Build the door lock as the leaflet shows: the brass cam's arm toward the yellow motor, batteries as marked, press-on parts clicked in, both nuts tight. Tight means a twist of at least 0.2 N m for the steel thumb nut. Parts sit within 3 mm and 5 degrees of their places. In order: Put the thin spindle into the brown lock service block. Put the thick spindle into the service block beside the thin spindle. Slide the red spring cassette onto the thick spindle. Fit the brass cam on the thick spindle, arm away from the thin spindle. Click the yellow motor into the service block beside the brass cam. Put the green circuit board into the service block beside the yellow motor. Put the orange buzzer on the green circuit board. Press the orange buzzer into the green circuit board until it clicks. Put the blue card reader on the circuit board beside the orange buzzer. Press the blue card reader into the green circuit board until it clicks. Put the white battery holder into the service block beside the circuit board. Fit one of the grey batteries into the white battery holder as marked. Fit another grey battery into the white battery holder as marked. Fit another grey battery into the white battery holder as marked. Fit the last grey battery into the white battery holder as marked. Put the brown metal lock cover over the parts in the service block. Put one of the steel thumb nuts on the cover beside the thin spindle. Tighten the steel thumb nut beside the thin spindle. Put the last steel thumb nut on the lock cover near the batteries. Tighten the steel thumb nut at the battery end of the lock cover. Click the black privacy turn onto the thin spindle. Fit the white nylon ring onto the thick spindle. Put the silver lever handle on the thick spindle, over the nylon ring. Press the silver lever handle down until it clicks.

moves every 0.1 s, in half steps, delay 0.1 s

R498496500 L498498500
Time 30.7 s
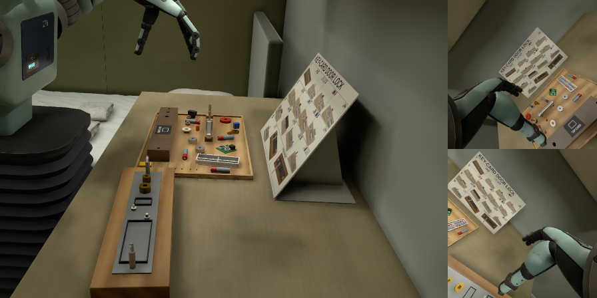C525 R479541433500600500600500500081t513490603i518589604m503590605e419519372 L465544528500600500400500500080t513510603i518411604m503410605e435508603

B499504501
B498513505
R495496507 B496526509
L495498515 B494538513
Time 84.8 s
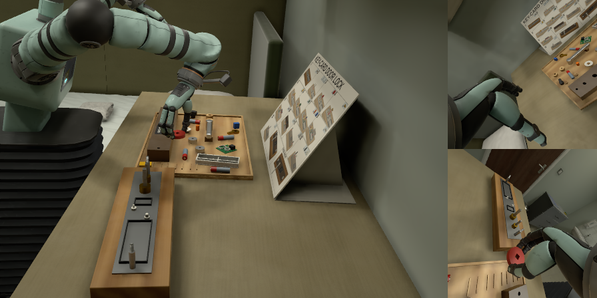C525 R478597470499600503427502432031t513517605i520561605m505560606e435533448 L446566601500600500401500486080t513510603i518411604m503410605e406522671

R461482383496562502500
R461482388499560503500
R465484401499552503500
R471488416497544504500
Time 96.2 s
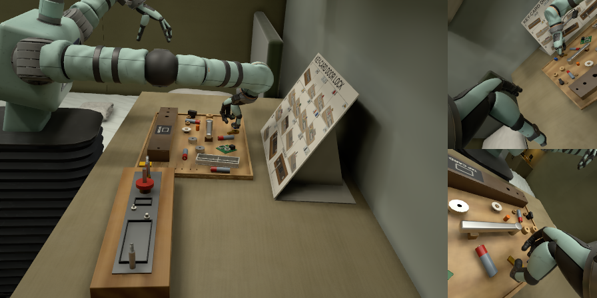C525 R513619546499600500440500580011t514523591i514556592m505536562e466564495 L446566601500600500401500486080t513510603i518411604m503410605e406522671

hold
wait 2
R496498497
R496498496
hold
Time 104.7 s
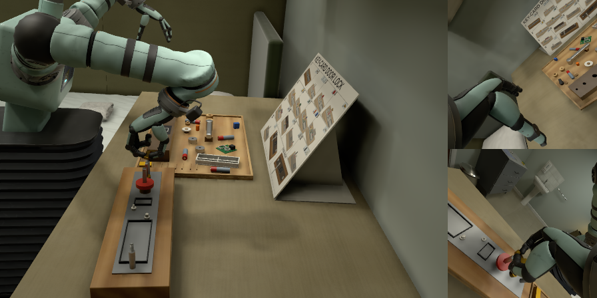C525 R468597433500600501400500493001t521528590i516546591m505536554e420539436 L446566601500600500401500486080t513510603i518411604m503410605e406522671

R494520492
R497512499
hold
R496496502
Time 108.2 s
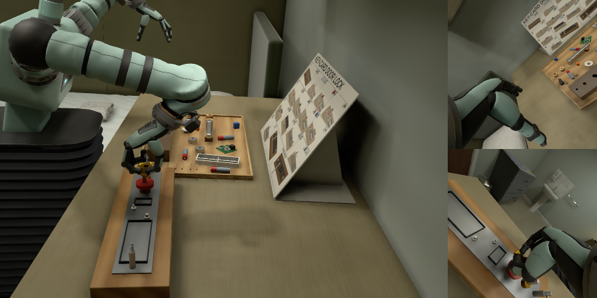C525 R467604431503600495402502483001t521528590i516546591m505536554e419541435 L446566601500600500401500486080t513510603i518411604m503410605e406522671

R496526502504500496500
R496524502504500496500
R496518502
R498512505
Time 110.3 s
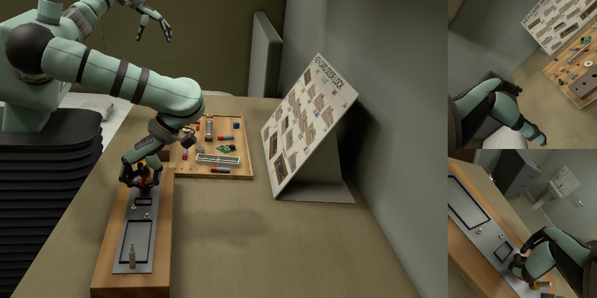C525 R467611431506600500402506482008t519524589i515551590m506539551e418543434 L446566601500600500401500486080t513510603i518411604m503410605e406522671

Rt494496501m499498511
R500490509t499502500m499498513
R501472511t500504500m498500514
R501464511m499501511
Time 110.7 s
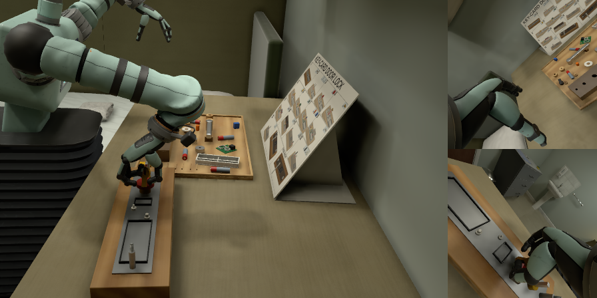C525 R467608431506600500402506481010t514523591i515554591m505536564e418543434 L446566601500600500401500486080t513510603i518411604m503410605e406522671

R501466506m499501507
R498474501m500502503
Rm500501498
Rm500501495
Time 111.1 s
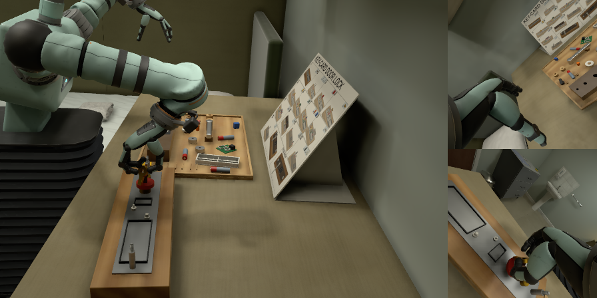C525 R467604432506600499402506481009t514525590i515554591m505538569e417542434 L446566601500600500401500486080t513510603i518411604m503410605e406522671

Rm501499494
Rm501499495
hold
Rm500499499
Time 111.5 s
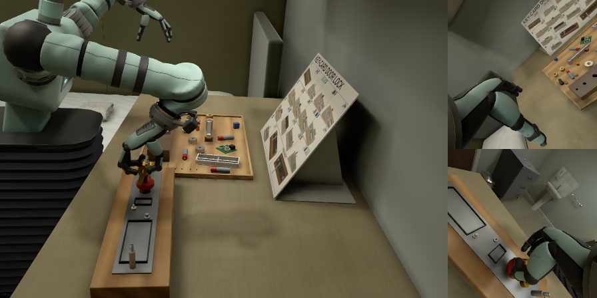C525 R467604431506600499402505481008t514525590i515554591m506537562e417542434 L446566601500600500401500486080t513510603i518411604m503410605e406522671

hold
hold
R499482498
R502472495
R502474495
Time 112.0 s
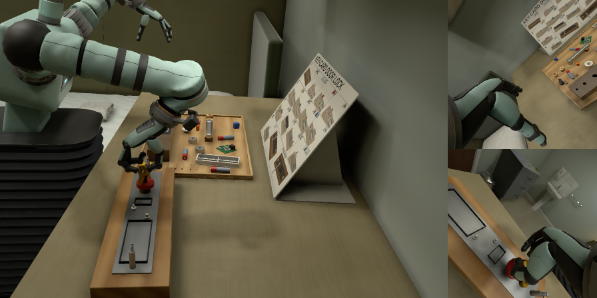C525 R468601431506600499402506482008t514525590i515554591m505536563e417541434 L446566601500600500401500486080t513510603i518411604m503410605e406522671

R501478497
hold
hold
hold
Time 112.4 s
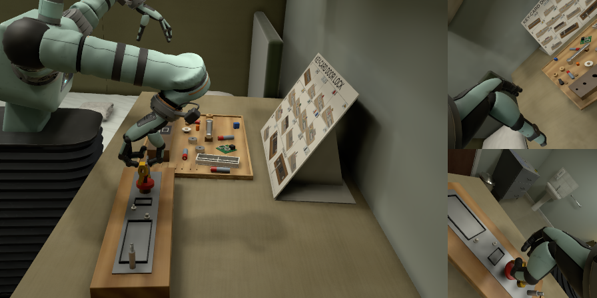C525 R468599430506600499402505481008t514525590i515554591m505536563e417541434 L446566601500600500401500486080t513510603i518411604m503410605e406522671

Rt500499501i499502502
R496494502t500494507i498509509
Rt500481513i498521513
Rt501472512i499529510
Rt499472505i500524503
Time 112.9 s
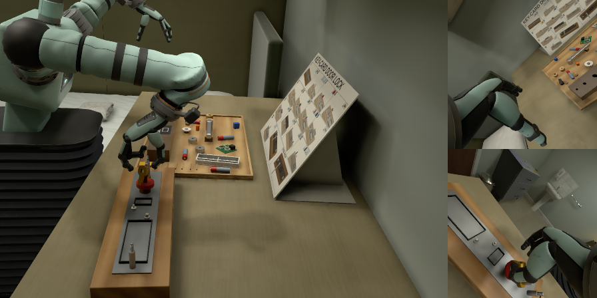C525 R468599430506600499402505481036t515507603i512576605m505536563e417541434 L446566601500600500401500486080t513510603i518411604m503410605e406522671

Rt498482500i501513499
hold
hold
hold
R496496500511512495500t500510501i500494501
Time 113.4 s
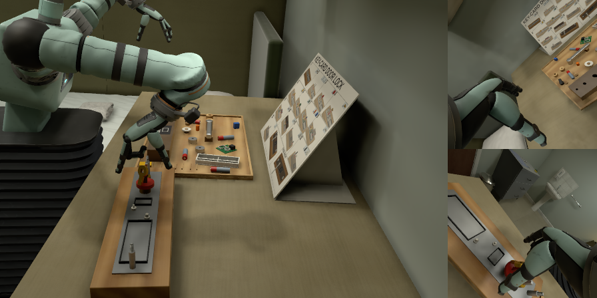C525 R468599430506600499402505481061t513489603i513589604m505536563e417541434 L446566601500600500401500486080t513510603i518411604m503410605e406522671

R493496499520524490500t500512501i500489501
R490494498525530487500t500513501i500489501
R488496499529532487500t500512500i500488500
R489496501532532488500t500512500i500488500
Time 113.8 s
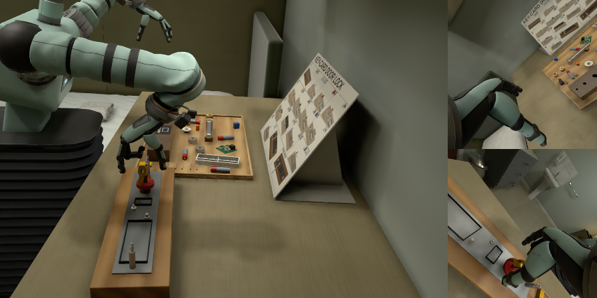C525 R467599430514598513401514501042t513502605i513577605m505536563e412543431 L446566601500600500401500486080t513510603i518411604m503410605e406522671

R489496501533530490500t500511500i500488500
R491496500534530492500t500504500i500498500
R490496498535530494500t500507499i500494499m500500498
R488496499536530495500t500501500i500497500m500501500
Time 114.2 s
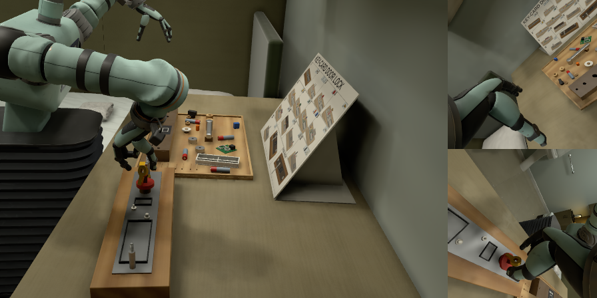C525 R466599430526591532406517529026t513513605i513566605m505536562e407545430 L446566601500600500401500486080t513510603i518411604m503410605e406522671

R489496501537528497500t500499500i500498500m500500501
R489498501537526497500t500504500i500495500m500500499
R491498500536526500500t500502500i500498500m500499500
R491498500531520500500t500501500i500501500
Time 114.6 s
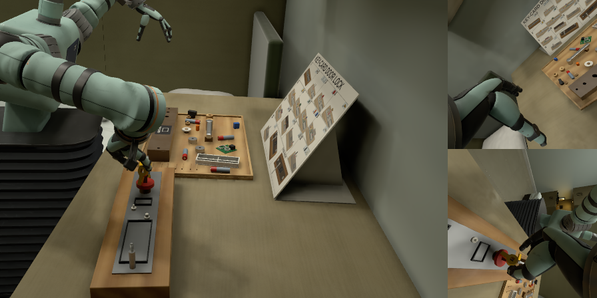C525 R464598431537579550415508552020t513516604i513561605m505537562e405547429 L446566601500600500401500486080t513510603i518411604m503410605e406522671

R494498501522514500500m500500501
R495496503512508501500t500499500
Rt500499500
hold
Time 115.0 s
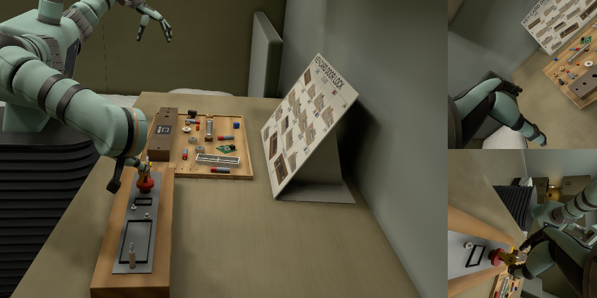C525 R464598431542571557420499560021t513516604i513563605m505536562e405547429 L446566601500600500401500486080t513510603i518411604m503410605e406522671

hold
hold
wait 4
R503504505499498498500
R507512510498498496500
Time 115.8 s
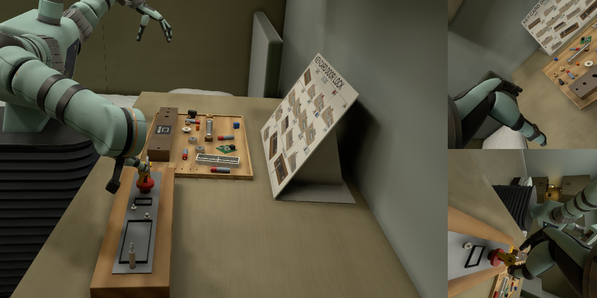C525 R464599431542571557420500559022t513516604i513563605m505536563e406547429 L446566601500600500401500486080t513510603i518411604m503410605e406522671

R506512512
R504508512
R503506510
R503504510
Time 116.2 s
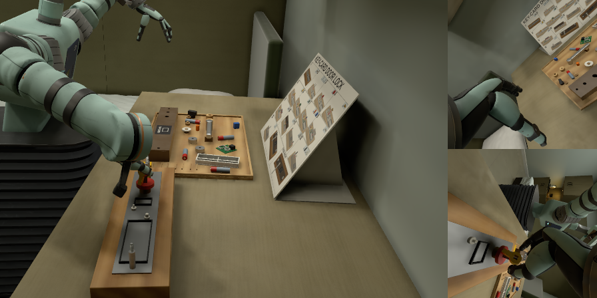C525 R466602433542571556419501559022t513516604i513563605m505536563e407547429 L446566601500600500401500486080t513510603i518411604m503410605e406522671

R501502506
hold
hold
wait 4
Rt500505500i500496500
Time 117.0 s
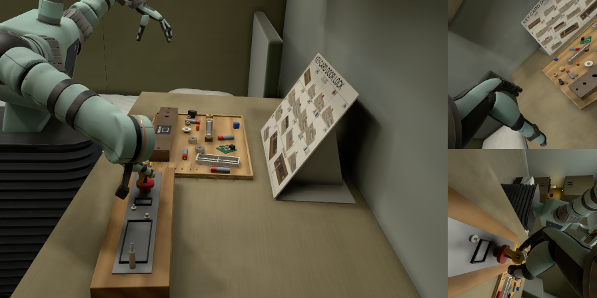C525 R466603434542571556419501559021t513516604i513563605m505536563e408547429 L446566601500600500401500486080t513510603i518411604m503410605e406522671

R497496504
Rt500505500i500496500
Rt500504500i500496500
Rt500504500i500496500
Rt500504500i500496500
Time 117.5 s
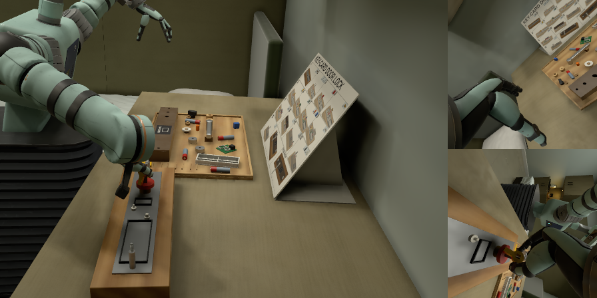C525 R466603434542571556419501559013t513522604i513558605m505536563e408547429 L446566601500600500401500486080t513510603i518411604m503410605e406522671

Rt500502500i500495500
Rt500503499i500497499
Rt501507498i501493498m500500498
Rt501510497i501491497m500500497
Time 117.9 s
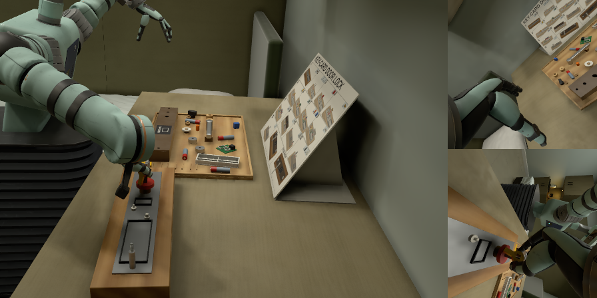C525 R466603434542571556419501559011t513523605i513556605m505536562e408547429 L446566601500600500401500486080t513510603i518411604m503410605e406522671

hold
Rt500510498i501491498m500500497
hold
Rm500500497
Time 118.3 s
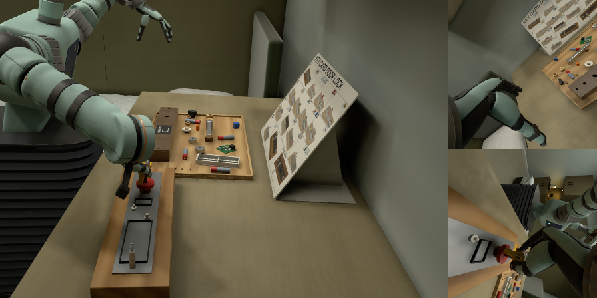C525 R466603434542571556419501559010t513524604i513556605m505537559e408547429 L446566601500600500401500486080t513510603i518411604m503410605e406522671

hold
hold
Rt501509497i501490497m500500498
hold
Rt502509497
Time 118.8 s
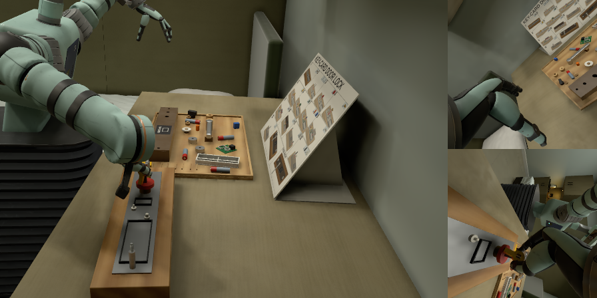C525 R466603434542571556419501559009t513524604i513555605m505537555e408547429 L446566601500600500401500486080t513510603i518411604m503410605e406522671

hold
hold
Rt500509498
hold
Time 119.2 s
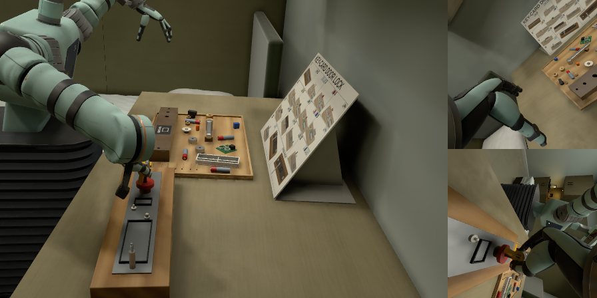C525 R466603434542571556419501559010t514524604i513555605m505537555e408547429 L446566601500600500401500486080t513510603i518411604m503410605e406522671

hold
hold
R494492496
R490490494494498501500
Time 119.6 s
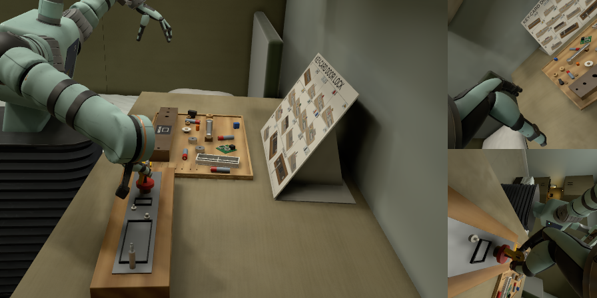C525 R466602433542571556419501559010t513523604i513555605m505537555e407547429 L446566601500600500401500486080t513510603i518411604m503410605e406522671

R495486498479490504500
R498482505463484507500
R503480510454478512500
R504480512449474515500
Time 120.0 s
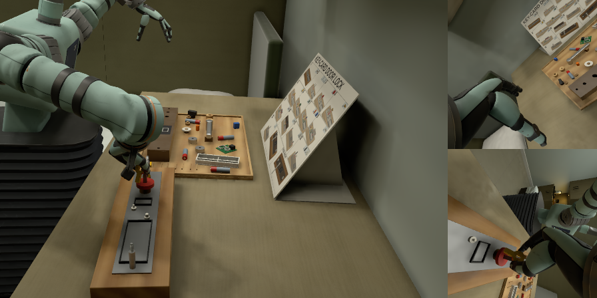C525 R466600433532585542413509548010t513523604i513555605m505537555e406546429 L446566601500600500401500486080t513510603i518411604m503410605e406522671

R504482512447474516500
R503484510448474517500
R504488512447472516500
R503496514446472514500
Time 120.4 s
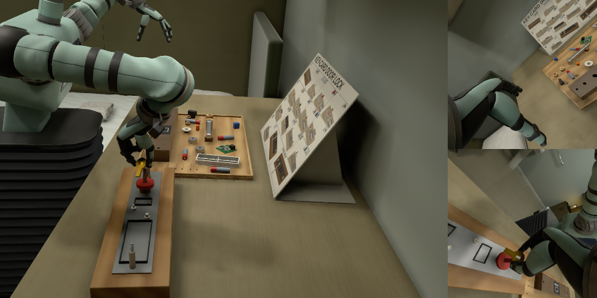C525 R466598434515598509404513524010t513523604i513555605m505537555e411544431 L446566601500600500401500486080t513510603i518411604m503410605e406522671

R503500514446474514500
R503500514448474513500
R502500513450474516500
R502502513451476518500
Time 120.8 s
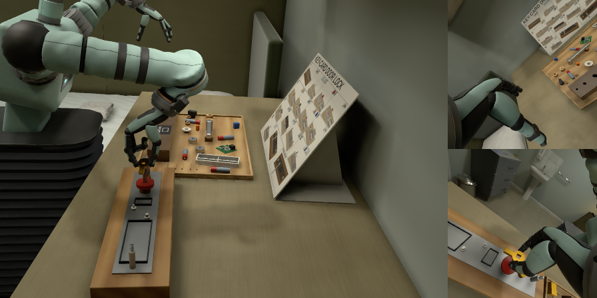C525 R467599436506596471400507500010t513523604i513555605m505537555e419542435 L446566601500600500401500486080t513510603i518411604m503410605e406522671

R501500511463482515500
R499498507476488510500
R497498504488494506500
R496496502
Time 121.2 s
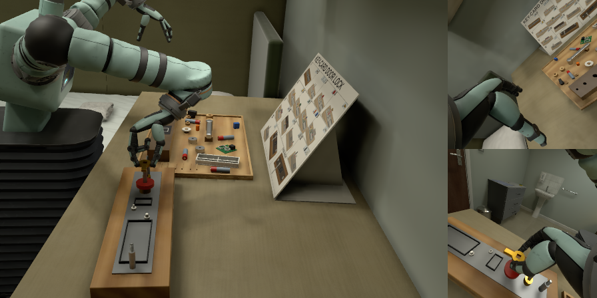C525 R468599437502588453401497489010t513523604i513555605m505537555e426540438 L446566601500600500401500486080t513510603i518411604m503410605e406522671

hold
hold
hold
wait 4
R500500496497500495500
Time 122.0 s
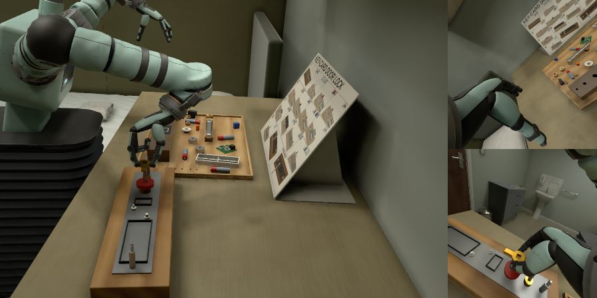C525 R467599437502588453401497489010t513523604i513555605m505537555e426540439 L446566601500600500401500486080t513510603i518411604m503410605e406522671

R501504493495500491500
R500502496496500493500
R498500501
hold
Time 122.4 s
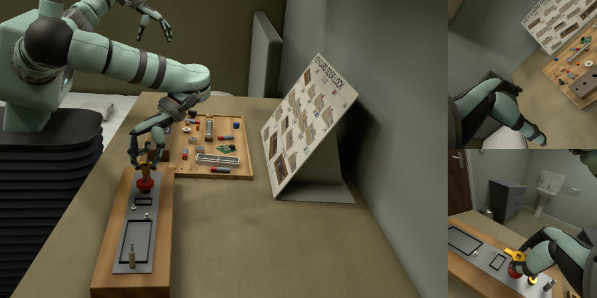C525 R468601435506587451401501489010t513523604i513555605m505536555e425541438 L446566601500600500401500486080t513510603i518411604m503410605e406522671

R496498502
R498500501
R498500501
R498500501
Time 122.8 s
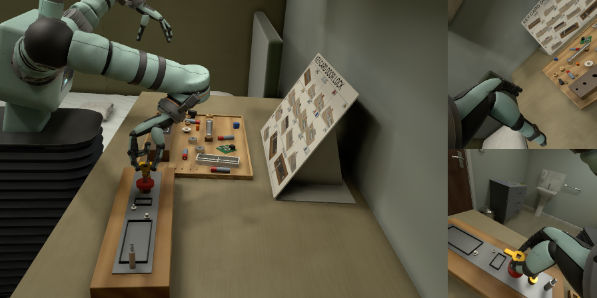C525 R468601435506587451401501489010t513523604i513555605m505536555e425541438 L446566601500600500401500486080t513510603i518411604m503410605e406522671

R498500501
R498500501
hold
hold
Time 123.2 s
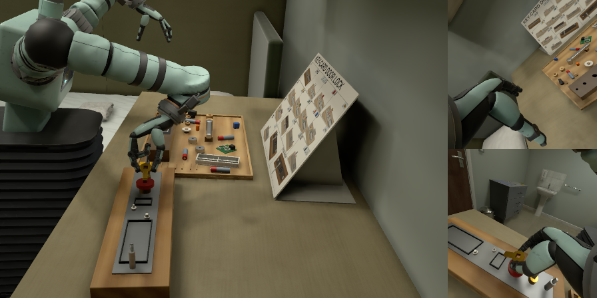C525 R468602435506587451401501489010t513524604i513555605m505536555e425541438 L446566601500600500401500486080t513510603i518411604m503410605e406522671

hold
hold
hold
hold
R498492501497500499500
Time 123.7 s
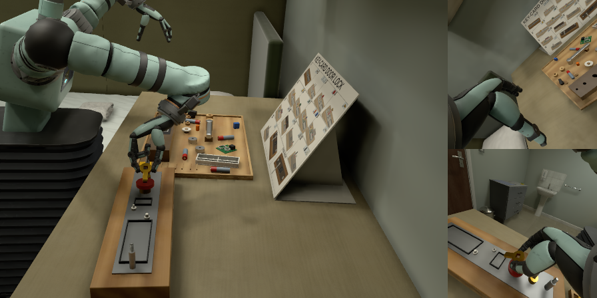C525 R468602435506587451401501489010t513524604i513555605m505537555e425541438 L446566601500600500401500486080t513510603i518411604m503410605e406522671

R497486499493500499500
R497490504476502497500e520484517
R496496509460504496500e535478529
R495498512453502495500e542482535
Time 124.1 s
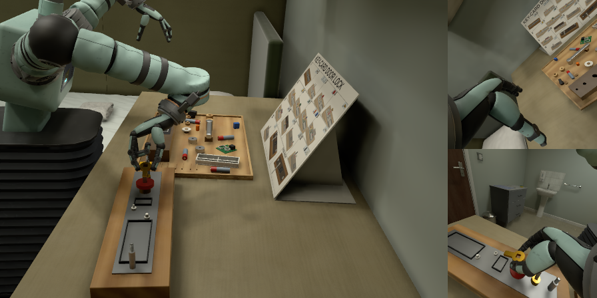C525 R468601435507577436400501491010t513524604i513555605m505536555e429538441 L446566601500600500401500486080t513510603i518411604m503410605e406522671

R496498513452502493500e548486541
R496498509461504493500e542486539
R496498504473502496500e533494530
R496498502486500498500
